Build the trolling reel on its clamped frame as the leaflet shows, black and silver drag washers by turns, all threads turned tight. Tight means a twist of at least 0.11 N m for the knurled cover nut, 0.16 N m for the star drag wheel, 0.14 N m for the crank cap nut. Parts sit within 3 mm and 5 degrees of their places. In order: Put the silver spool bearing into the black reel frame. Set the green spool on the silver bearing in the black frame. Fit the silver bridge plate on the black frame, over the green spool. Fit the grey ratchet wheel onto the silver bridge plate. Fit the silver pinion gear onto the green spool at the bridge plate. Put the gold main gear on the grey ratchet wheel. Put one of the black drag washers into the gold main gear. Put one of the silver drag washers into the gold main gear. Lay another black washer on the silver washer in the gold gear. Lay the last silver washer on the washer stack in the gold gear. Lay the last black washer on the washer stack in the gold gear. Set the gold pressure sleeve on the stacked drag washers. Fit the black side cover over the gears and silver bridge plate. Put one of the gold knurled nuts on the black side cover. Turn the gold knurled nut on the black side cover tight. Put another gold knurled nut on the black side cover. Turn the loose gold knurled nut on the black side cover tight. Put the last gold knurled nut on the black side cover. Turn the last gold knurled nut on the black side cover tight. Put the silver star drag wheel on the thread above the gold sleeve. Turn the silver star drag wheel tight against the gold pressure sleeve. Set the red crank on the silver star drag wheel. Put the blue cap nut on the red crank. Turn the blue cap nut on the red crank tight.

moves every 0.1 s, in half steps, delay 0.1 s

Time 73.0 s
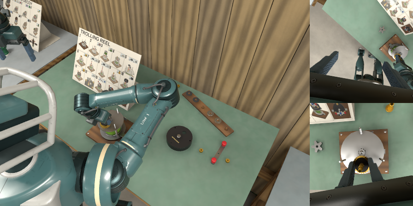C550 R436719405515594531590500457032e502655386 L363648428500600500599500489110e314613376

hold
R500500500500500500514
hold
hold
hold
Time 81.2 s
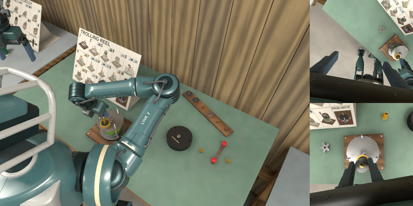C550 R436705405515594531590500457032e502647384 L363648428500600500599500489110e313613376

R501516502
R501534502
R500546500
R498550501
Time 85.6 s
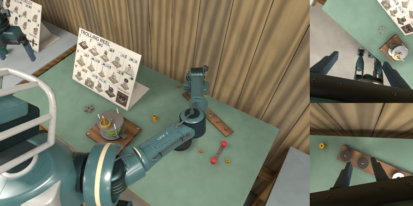C550 R544736457512594532594500465046e524671367 L363648428500600500599500489110e314613376

hold
R500510500
R502528499
R502538499
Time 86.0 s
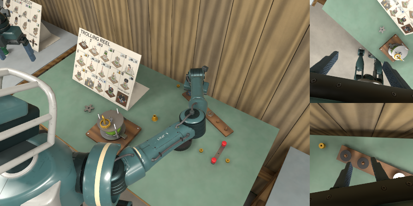C550 R544739457512594532594499465046e524672368 L363648428500600500599500489110e314613376

R500536500
R498524501
R500512500
hold
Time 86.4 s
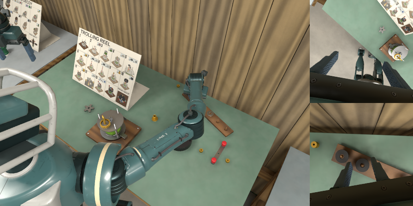C550 R544744457512594532594499465046e523675369 L363648428500600500599500489110e314613376

hold
hold
R500502500501500502481
hold
hold
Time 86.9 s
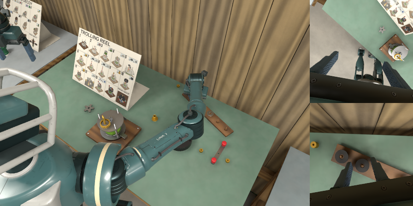C550 R544745457512594532594500465036e523675369 L363648428500600500599500489110e314613376

R500498500
R497478499
R489454493
R461436480501502497490
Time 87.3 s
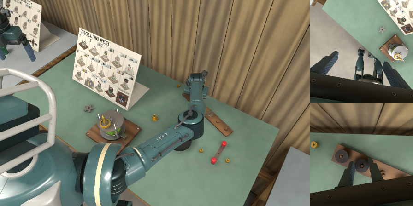C550 R543742457512594532594500465033e524673367 L363648428500600500599500489110e314613376

R430432466
R407436455500502500500
R393444447
R386450446498502501500
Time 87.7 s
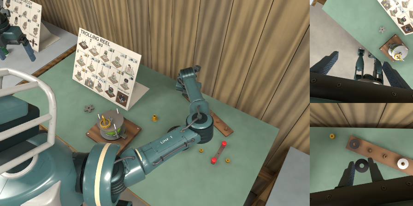C550 R528728449513594533593500464033e530665357 L363648428500600500599500489110e314613376

R386454446498504501500
R381454443
R381458443498504501500e498474501
R382460445
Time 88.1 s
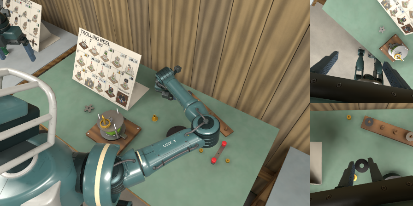C550 R504718437514594533593500462033e532661354 L363648428500600500599500489110e314613376

R380460446498502501500
R379462444498504501500
R379464444
R380466446499502503500
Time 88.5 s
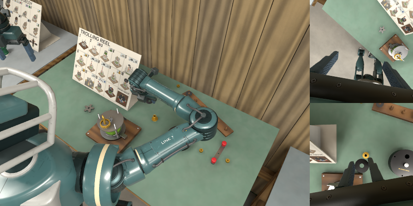C550 R479710425515594532591500459033e527657361 L363648428500600500599500489110e314613376

R380466446499502503500e452464560
R378470445498504501500e438460569
R379474444e424460572
R390486449e422470567
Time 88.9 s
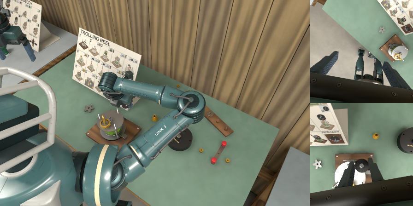C550 R454703413515594531591500458033e515649374 L363648428500600500599500489110e314613376

R406496458e427478556
R436512470e446490539
R467522484501502502500e470502522
R487518494e489508510
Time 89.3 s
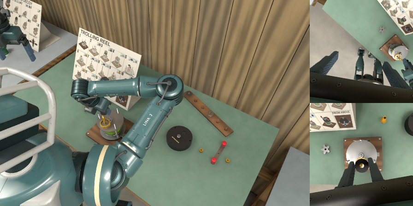C550 R437703405515594531590499457033e503646383 L363648428500600500599500489110e314613376

hold
hold
hold
R501516502
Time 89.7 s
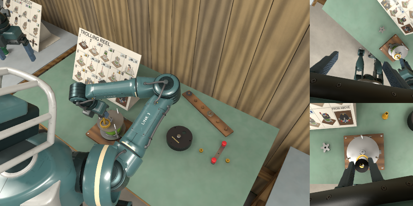C550 R437705405515594531590500457033e503647384 L363648428500600500599500489110e314613376

R499534503
R498546501500498500500
R500550500
R500548500
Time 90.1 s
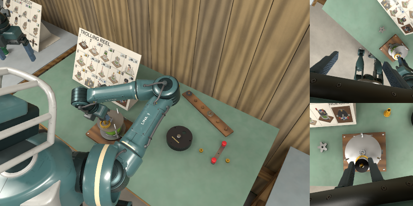C550 R436714405515594531590500457033e502652385 L363648428500600500599500489110e313613376

R500542500
R500526500
hold
hold
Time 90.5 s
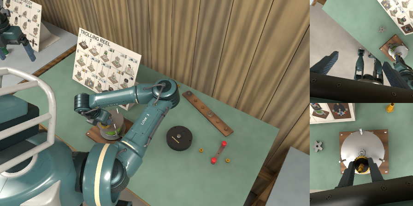C550 R436719405515594531590500457033e502655386 L363648428500600500599500489110e313613376

R500502500500500500513
hold
hold
R500500500
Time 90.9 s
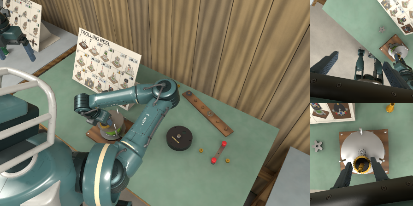C550 R436719405515594531590500457046e502655386 L363648428500600500599500489110e313613376

R500494500
R500472500
R500448500
R500434500e502462489
